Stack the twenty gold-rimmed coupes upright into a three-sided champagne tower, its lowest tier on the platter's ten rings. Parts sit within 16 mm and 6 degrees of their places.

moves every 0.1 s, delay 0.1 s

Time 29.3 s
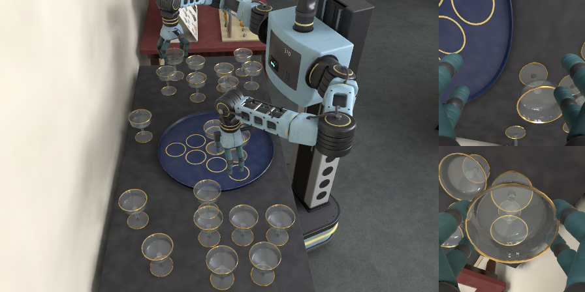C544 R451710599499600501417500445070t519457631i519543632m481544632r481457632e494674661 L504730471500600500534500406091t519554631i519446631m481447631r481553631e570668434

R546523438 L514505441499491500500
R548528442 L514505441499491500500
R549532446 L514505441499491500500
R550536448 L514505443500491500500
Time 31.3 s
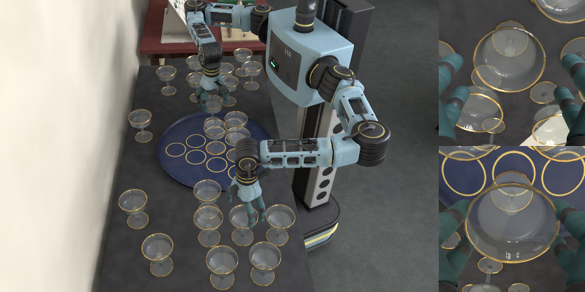C544 R488736556499600500417500445070t519457631i519543632m481544632r481457632e473679631 L514735427500600500555500417091t519554631i519446631m481447631r481553631e591673431

hold
hold
hold
hold
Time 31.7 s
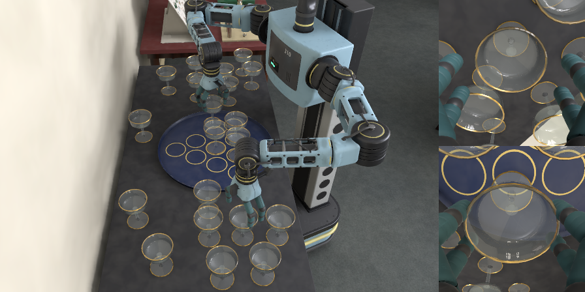C544 R488736556499600500417500445070t519457631i519543632m481544632r481457632e473679631 L514735427500600500555500417091t519554631i519446631m481447631r481553631e591673431

R502501497 L500503501
R504503493500500499500 L500508501
R507508489 L500514500
R508512488 L501518500
R507514489 L501519500
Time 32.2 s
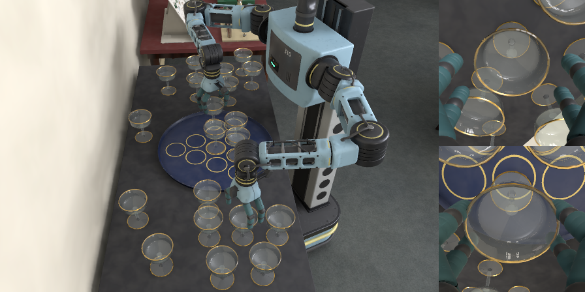C544 R489737554500600500417500445070t519457631i519543632m481544632r481457632e472680629 L514737427500600500555500417091t519554631i519446631m481447631r481553631e590674431

R505515492 L501518501500500500500
R504514496 L501515501
R502512499 L501512501
R501509500 L501509501
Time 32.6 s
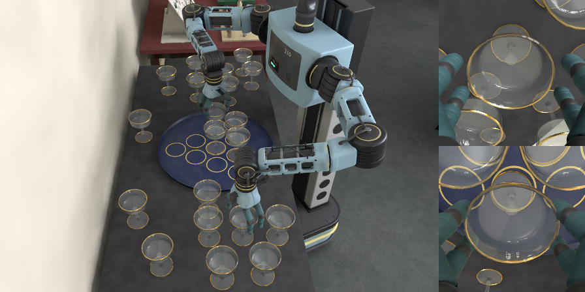C544 R491741551500600500417501445070t519457631i519543632m481544632r481457632e471682625 L514742427500600500555500417091t519554631i519446631m481447631r481553631e590675431

R500506500 L501507501
hold
R501502501 L500502501500500500500
hold
